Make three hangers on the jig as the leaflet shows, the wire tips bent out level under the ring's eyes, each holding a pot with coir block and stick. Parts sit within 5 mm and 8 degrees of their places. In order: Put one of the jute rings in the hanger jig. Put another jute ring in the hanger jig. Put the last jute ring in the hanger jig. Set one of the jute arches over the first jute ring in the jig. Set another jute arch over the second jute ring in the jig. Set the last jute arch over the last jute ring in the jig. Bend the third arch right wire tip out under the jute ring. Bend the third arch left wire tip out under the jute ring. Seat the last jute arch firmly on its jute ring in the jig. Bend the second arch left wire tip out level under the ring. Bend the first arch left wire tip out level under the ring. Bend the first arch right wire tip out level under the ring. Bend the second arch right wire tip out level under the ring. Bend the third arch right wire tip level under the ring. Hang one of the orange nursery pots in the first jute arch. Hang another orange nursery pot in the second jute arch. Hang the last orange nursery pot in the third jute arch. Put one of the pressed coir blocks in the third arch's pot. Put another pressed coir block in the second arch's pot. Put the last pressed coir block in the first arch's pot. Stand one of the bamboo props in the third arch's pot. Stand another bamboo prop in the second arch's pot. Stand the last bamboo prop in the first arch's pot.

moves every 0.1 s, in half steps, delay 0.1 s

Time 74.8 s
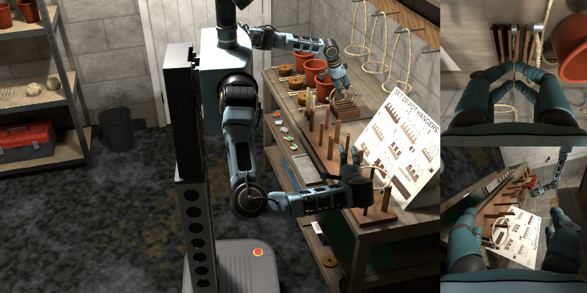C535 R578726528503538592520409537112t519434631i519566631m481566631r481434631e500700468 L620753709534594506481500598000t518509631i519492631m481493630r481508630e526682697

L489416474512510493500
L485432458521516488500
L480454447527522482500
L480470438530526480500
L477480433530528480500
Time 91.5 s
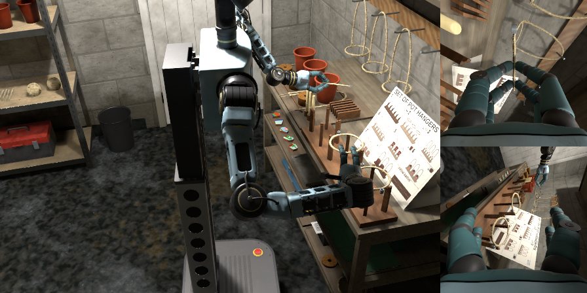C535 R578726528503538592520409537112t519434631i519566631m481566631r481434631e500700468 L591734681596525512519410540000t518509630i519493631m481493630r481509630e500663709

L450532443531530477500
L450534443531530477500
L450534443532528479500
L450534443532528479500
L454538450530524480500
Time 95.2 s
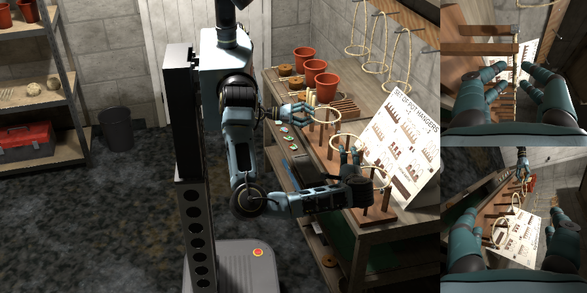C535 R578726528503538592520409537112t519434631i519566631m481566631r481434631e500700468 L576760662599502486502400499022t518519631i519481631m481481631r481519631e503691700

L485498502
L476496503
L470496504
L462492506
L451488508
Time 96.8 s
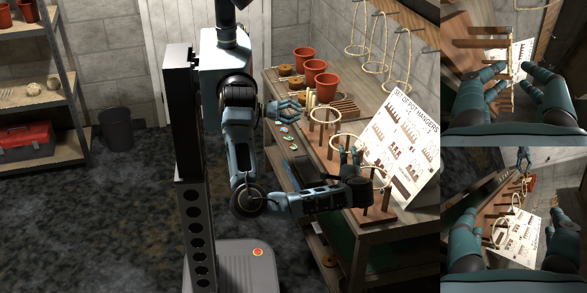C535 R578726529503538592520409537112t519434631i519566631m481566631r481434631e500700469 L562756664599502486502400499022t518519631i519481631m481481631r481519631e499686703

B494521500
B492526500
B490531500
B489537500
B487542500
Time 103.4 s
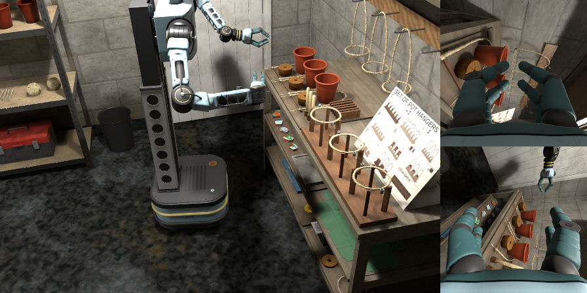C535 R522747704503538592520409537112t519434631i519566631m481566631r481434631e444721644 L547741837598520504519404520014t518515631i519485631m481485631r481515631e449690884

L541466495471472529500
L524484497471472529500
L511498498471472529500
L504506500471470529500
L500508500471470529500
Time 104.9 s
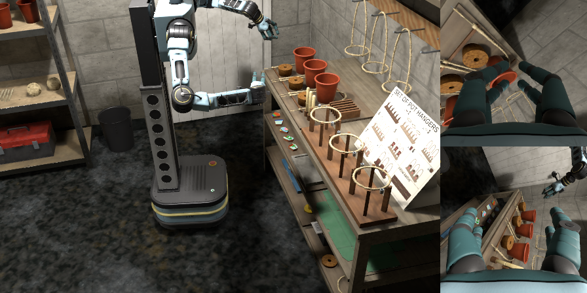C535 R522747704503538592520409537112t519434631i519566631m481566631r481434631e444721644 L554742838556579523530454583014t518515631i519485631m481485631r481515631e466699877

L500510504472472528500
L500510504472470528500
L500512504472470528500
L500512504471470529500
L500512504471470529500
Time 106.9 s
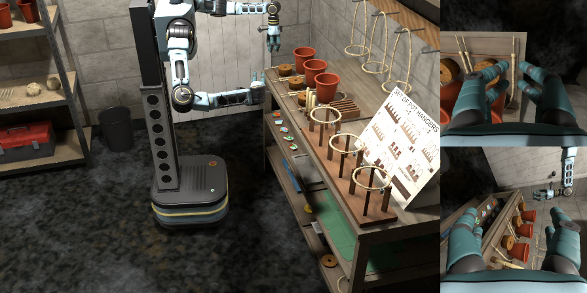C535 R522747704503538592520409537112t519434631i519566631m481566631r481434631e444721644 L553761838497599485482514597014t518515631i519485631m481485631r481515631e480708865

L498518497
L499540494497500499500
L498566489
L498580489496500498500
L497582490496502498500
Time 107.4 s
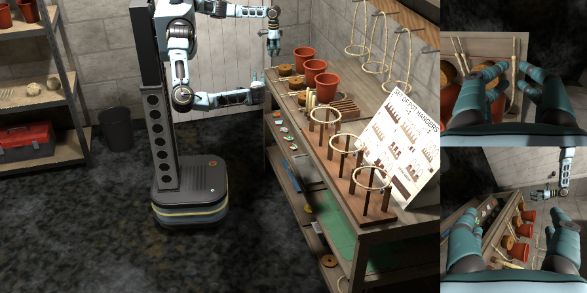C535 R522747704503538592520409537112t519434631i519566631m481566631r481434631e444721644 L553768837497599484482515597014t518515631i519485631m481485631r481515631e480710864

L497578490
L498562492
L498548492497500499500
L497536495
L497528495t500494500i500505500m500506500r500495500
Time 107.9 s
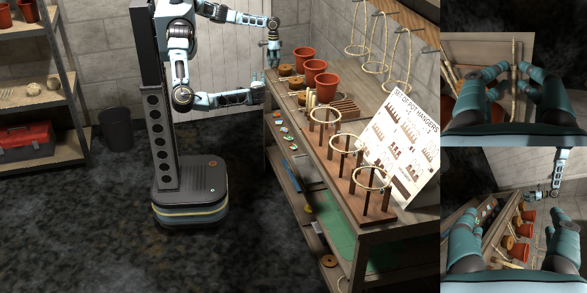C535 R522747704503538592520409537112t519434631i519566631m481566631r481434631e444721644 L553783835498598482483517597014t518515631i519485631m481485631r481515631e480715859

L497524495
L497522495t500494500i500506500m500506500r500494500
Lt500494500i500506500m500506500r500494500
L499506498t500495500i500506500m500501500r500500499
L499492498497500502500t500498499i500503499m500504498r500497499
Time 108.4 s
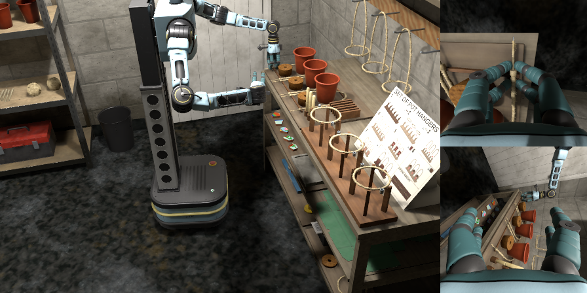C535 R522747704503538592520409537112t519434631i519566631m481566631r481434631e444721644 L553786834498598482483518597001t518508632i519491632m481489632r481510632e480716858

L499478498490500503500
L501464497484500505500i500502498
L502458499482500506500
L510458501481500504500
L521464504480498502500
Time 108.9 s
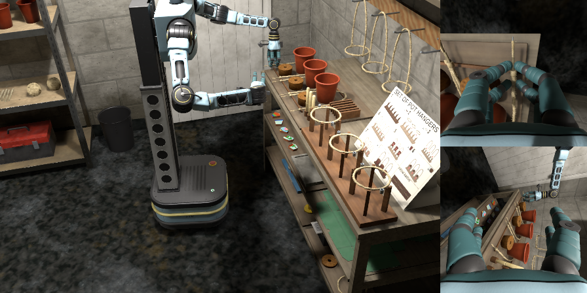C535 R522747704503538592520409537112t519434631i519566631m481566631r481434631e444721644 L554780834495596473482526595001t518508631i519491631m481490632r481510632e481715859

L537470508479498501500
L547476509480498498500
L550480510479498496500
L545484509481498495500
L529488506
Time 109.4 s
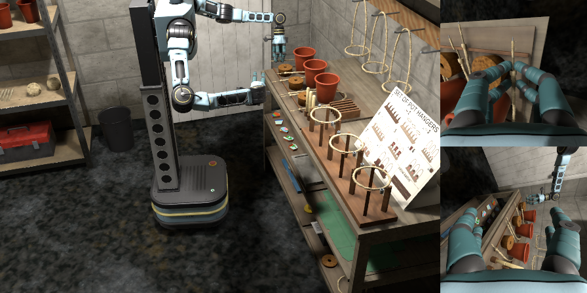C535 R522747704503538592520409537112t519434631i519566631m481566631r481434631e444721644 L562776835496592460481538590001t518508631i519490631m481489632r481510631e488712854

hold
hold
R498498501
hold
hold
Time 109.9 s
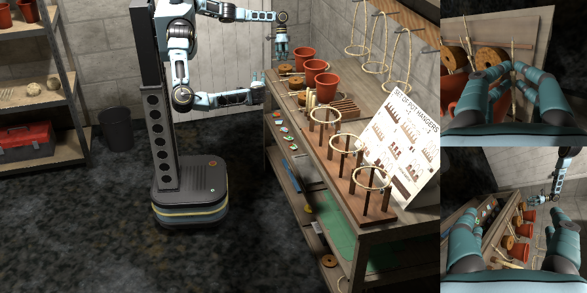C535 R522747704503538592520409537112t519434631i519566631m481566631r481434631e444721644 L565775836497590457481542589001t518508631i519490631m481489632r481510631e492710850

hold
Le503490505
hold
Le504486507
hold
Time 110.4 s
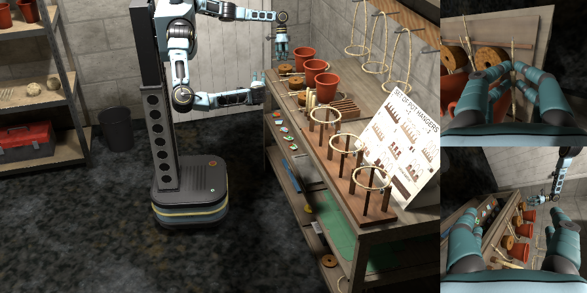C535 R522747704503538592520409537112t519434631i519566631m481566631r481434631e444721644 L565775836497590457481542589001t518508631i519490631m481489632r481510631e492709851

hold
hold
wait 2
Li500506498m500506498r500495498
Lt500498499m500507497
Lr500494498
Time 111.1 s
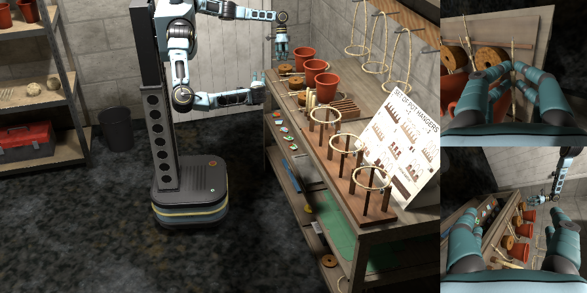C535 R522747704503538592520409537112t519434631i519566631m481566631r481434631e444721644 L565775836497590457481542589001t518508631i519491631m481490632r481510631e492708852

Lr500495498
Lm500506498
L498500501
L498502501503500494500
L497502499506500487500
L496504500509502481500
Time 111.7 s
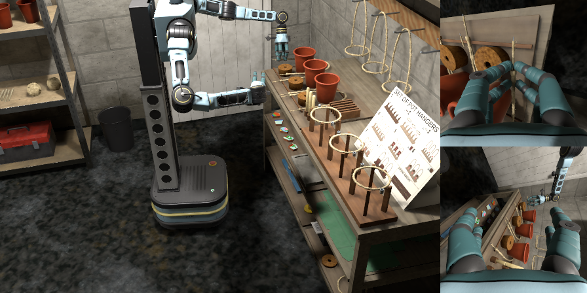C535 R522747704503538592520409537112t519434631i519566631m481566631r481434631e444721644 L565775836499591458482541589000t518508631i519491631m481490632r481510631e491709853

L495502499511502480500
L496502498510502478500
L497504499510502478500
L497504499510502478500
L496504500509502476500
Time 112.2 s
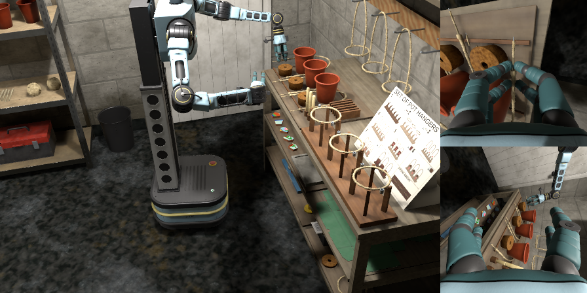C535 R522747704503538592520409537112t519434631i519566631m481566631r481434631e444721644 L565776836510593464488537592000t518508631i519491631m481490632r481510631e484711859

L493504500505502476500
L491504501501502474500
L489502502497504472500
L488502503495504473500
L488500503495504473500
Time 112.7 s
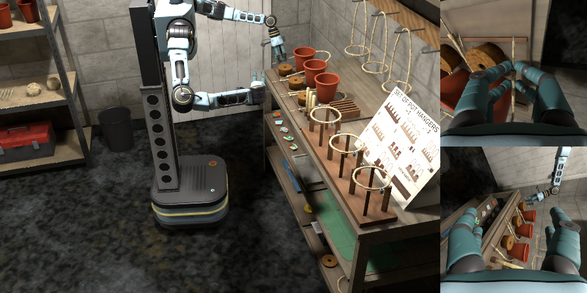C535 R522747704503538592520409537112t519434631i519566631m481566631r481434631e444721644 L565777836526591467496535593000t518508631i519491631m481490632r481510631e476712865

L489500502495502473500
L489498502496502474500
L489498502499500475500
L488496500500500477500
L488494500500500477500e473488521
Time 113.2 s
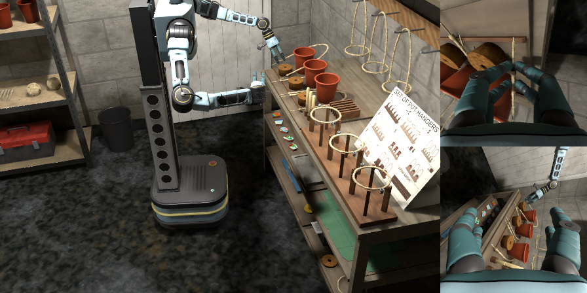C535 R522747704503538592520409537112t519434631i519566631m481566631r481434631e444721644 L563777836542584464504538593000t518508631i519491631m481490632r481510631e467712870

L490492499502502480500
L491488496504502484500
L492486495508502486500
L494486494508502486500
L496486493508504486500
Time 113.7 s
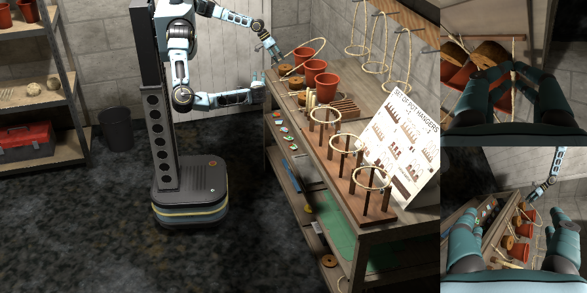C535 R522747704503538592520409537112t519434631i519566631m481566631r481434631e444721644 L562775836553578466510534594000t518508631i519492631m481490632r481510631e462709874

L496488493507506484500
L495488496506508483500
L495490496504508479500
L496496498500510477500
L496500500497510472500
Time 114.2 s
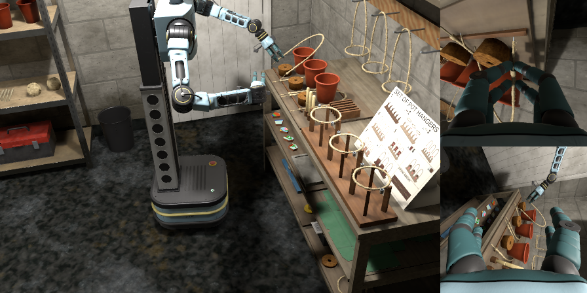C535 R522747704503538592520409537112t519434631i519566631m481566631r481434631e444721644 L561773835561572467518528594000t518508631i519492631m481490632r481510631e459708876

L491502501495510468500
L487502501496508465500
L481502499496506461500
L479502496496504458500e450538490
L477500497495500456500
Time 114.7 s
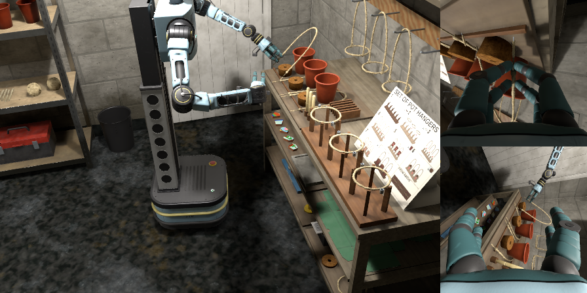C535 R522747704503538592520409537112t519434631i519566631m481566631r481434631e444721644 L560773835572558461530526592000t518508631i519492631m481490632r481510631e455708877

L474496504499498454500
L470482513500492456500
L469462518503484459500m500507497
L477432516505476469500
L485404506505470476500
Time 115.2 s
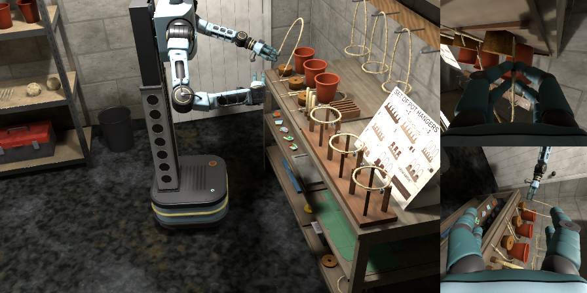C535 R522747704503538592520409537112t519434631i519566631m481566631r481434631e444721644 L556770834586533461535518592000t518508631i519492631m481490632r481510631e437726866

L490384499502468480500
L490380494502466483500
L493384483503466485500
L496392465504470486500e535450524
L504414435503480489500e542496501
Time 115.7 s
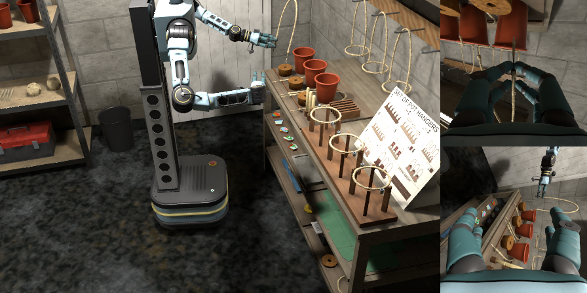C535 R522747704503538592520409537112t519434631i519566631m481566631r481434631e444721644 L554746834597520485513511599000t518508631i519492631m481491632r481510631e442705880

L513436404502492492500e555530484
L521458381502504492500e568550469
L527470368503510494500e588542464
L528476363503514494500e606522463
L527478361503516494500e618506461
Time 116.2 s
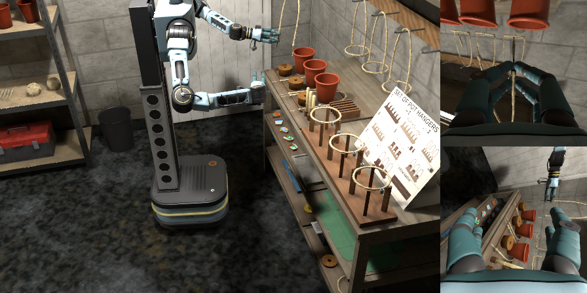C535 R522747704503538592520409537112t519434631i519566631m481566631r481434631e444721644 L558735813598515489510508599000t518508631i519492631m481491631r481510631e456712875

L528482363503516494500e620500452
L528484363503518494500e615498444
L528488363504520491500e609494433
L529494364505522488500e599496428
L528500374505524485500
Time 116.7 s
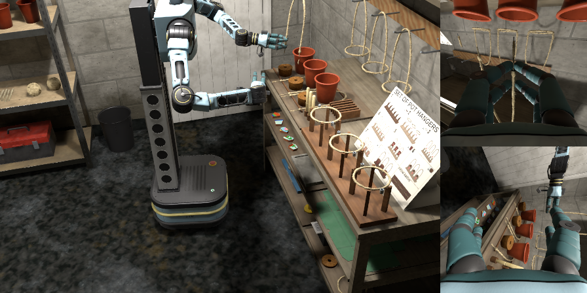C535 R522747704503538592520409537112t519434631i519566631m481566631r481434631e444721644 L564732785597509478522505597000t518508631i519492631m481491631r481510631e479712863

L526504390506522483500
L517504423505516488500
L508502458502510492500
hold
hold
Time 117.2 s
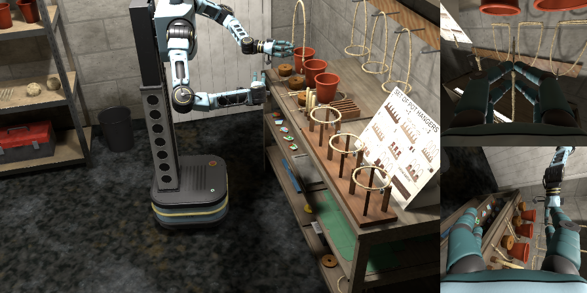C535 R522747704503538592520409537112t519434631i519566631m481566631r481434631e444721644 L569732767594502467533500594000t518508631i519492631m481491631r481510631e487714853

hold
hold
hold
hold
L499500503
L500500504
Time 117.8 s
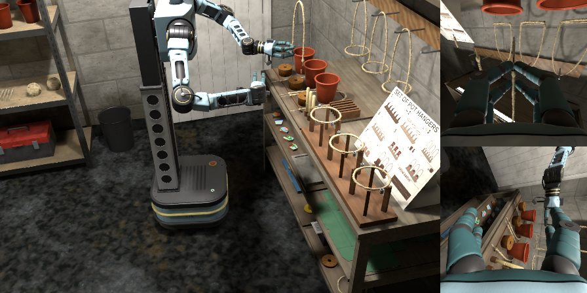C535 R522747704503538592520409537112t519434631i519566631m481566631r481434631e444721644 L569732766594502466534500594000t518508631i519492631m481491631r481510631e487714853

hold
hold
hold
L503500485501504497500
L506502471501506495500
L506502471
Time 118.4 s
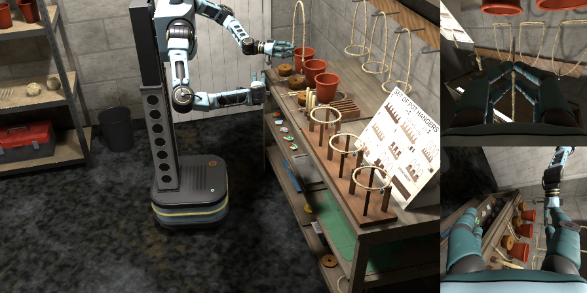C535 R522747704503538592520409537112t519434631i519566631m481566631r481434631e444721644 L569732766594501466534500594000t518508631i519492631m481491631r481510631e487714853

L502500483501504497500
hold
L497498499
hold
hold
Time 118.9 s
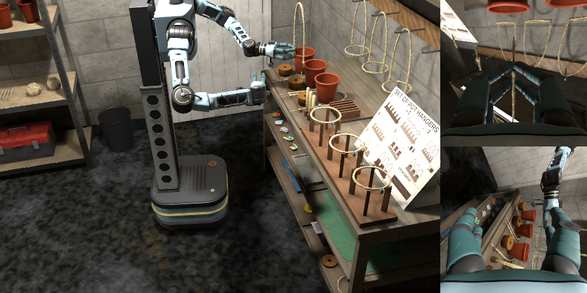C535 R522747704503538592520409537112t519434631i519566631m481566631r481434631e444721644 L570733762593500464536498593000t518508631i519492631m481491631r481510631e488715851

B500499500
B501495500
B502490500
B503484500
B504479500
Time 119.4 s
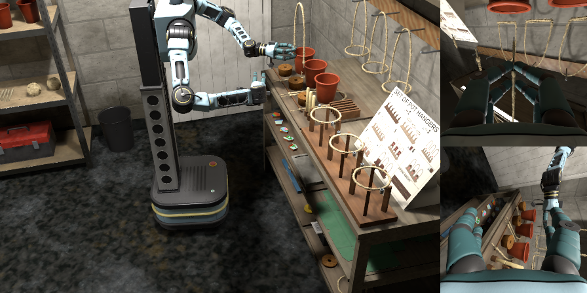C535 R522747701503539592520409537112t519434631i519566631m481566631r481434631e445721640 L570733760593500463537498593000t518508631i519492631m481491631r481510631e489715846

B505473500
B505468501
B506464501
B507460500
B508456500
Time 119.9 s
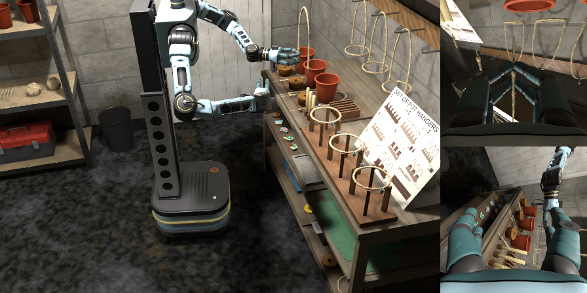C535 R526747684503538592520409537112t519434631i519566631m481566631r481434631e448721622 L573733743593500464536498593000t518508631i519492631m481491631r481510631e492715828

B508452501
B509448501
B510444500
B511441500
B511439501
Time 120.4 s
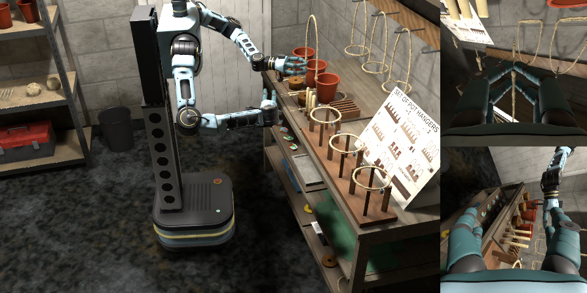C535 R530747660503538592520409537112t519434631i519566631m481566631r481434631e453721599 L578733718593500464536498593000t518508631i519492631m481491631r481510631e496715806

B511437501
B511435501
B512434501
B512433501
B512432500
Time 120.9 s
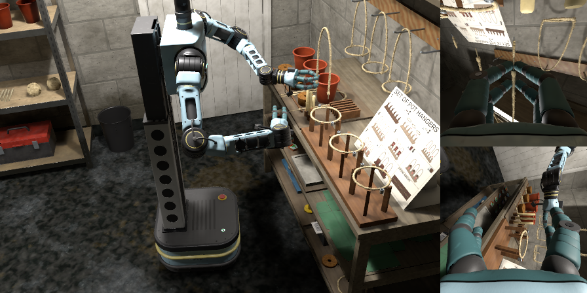C535 R538747621503538592520409537112t519434631i519566631m481566631r481434631e461721557 L585733679593500464536498593000t518508631i519492631m481491631r481510631e504715763

B512432500
B512432501
B511433501
B511434501
B511436500
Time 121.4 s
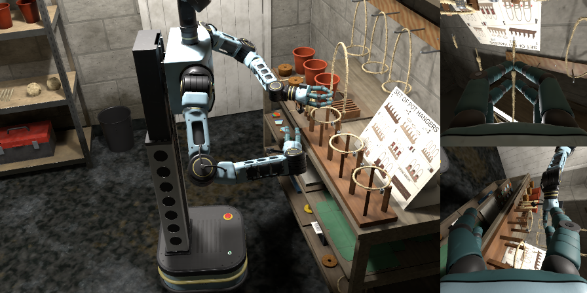C535 R545747583502538592520409537112t519434631i519566631m481566631r481434631e468721520 L592733642593500464536498593000t518508631i519492631m481491631r481510631e511715726

B511438501
B511440501
B510443501
B509446500
B509450500
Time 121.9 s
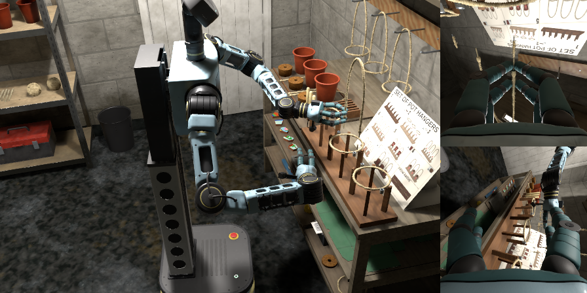C535 R552747550502538592519409537112t519434631i519566631m481566631r481434631e475721487 L599733609594500465535498594000t518508631i519492631m481491631r481510631e517715694

B508454500
B507458501
B507462501
B506467500
B505472500
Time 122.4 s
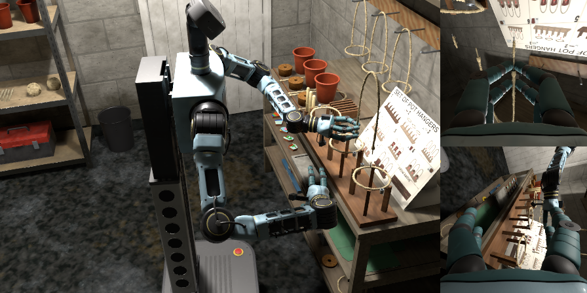C535 R556747527502538592519409537112t519434631i519566631m481566631r481434631e480721465 L603733586594500465535498594000t518508631i519492631m481491631r481510631e521715672

B504477500
B503481500
B502487500
B502493501
hold
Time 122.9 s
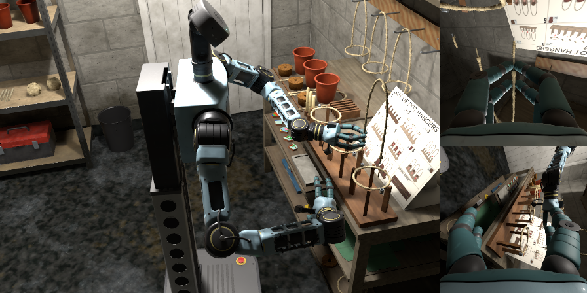C535 R558747517502538592519409537112t519434631i519566631m481566631r481434631e481721456 L605733576594500465535498594000t518508631i519492631m481491631r481510631e522715663

hold
hold
hold
hold
hold
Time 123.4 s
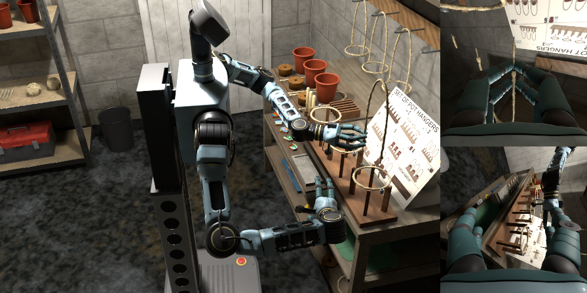C535 R559747517502538592519409537112t519434631i519566631m481566631r481434631e482721456 L606733576594500465535498594000t518508631i519492631m481491631r481510631e523715663

hold
hold
L497516495498496497500
L496532486495490496500
L496544481494488494500
